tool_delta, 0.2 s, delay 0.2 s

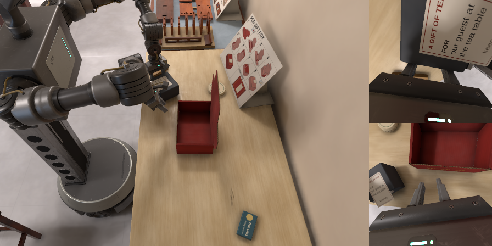R -97 890 721, 43 89 14, 28 1 -96, 30. L -147 993 997, 4 100 -7, -85 0 -53, 56. Base. Camera 1028, 0 82 58, 100 0 0

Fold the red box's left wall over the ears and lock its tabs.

R500502501500500500500 L540492501498503522500 B500500500
